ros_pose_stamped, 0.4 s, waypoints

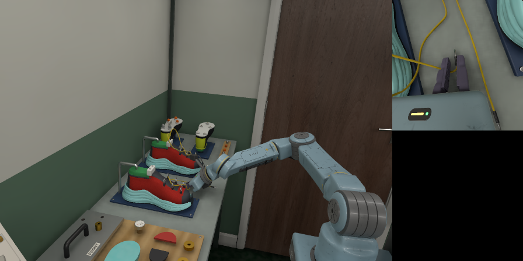R 592 -305 14, 76 -13 -64, -16 -99 0, 14. Camera 367 722 630, 19 -92 -33, -97 -22 7
pose: {position: {x: 0.5923, y: -0.3053, z: 0.0140}, orientation: {x: 0.902, y: -0.074, z: 0.424, w: 0.036}}
gripper: {position: 0.0140}

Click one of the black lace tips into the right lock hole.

pose: {position: {x: 0.5934, y: -0.3055, z: 0.0092}, orientation: {x: 0.903, y: -0.074, z: 0.422, w: 0.036}}
gripper: {position: 0.0070}
